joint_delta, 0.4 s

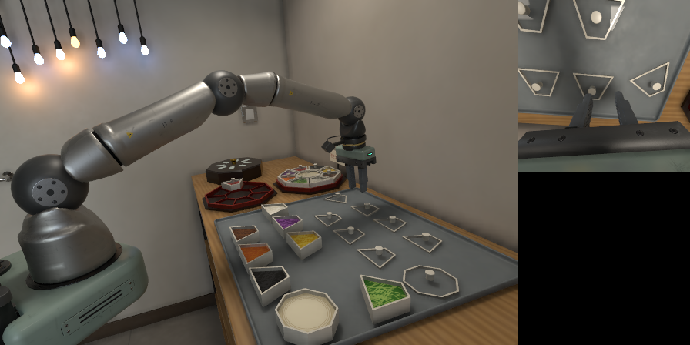R joints 26 65 -15 46 15 66 -7, 661 -380 902, 7 -3 -100, 51 86 1, 34. Torso joints 538. Camera -183 -610 1208, 80 54 -26, 53 -84 -12

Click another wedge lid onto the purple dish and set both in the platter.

R525541504446497507474500
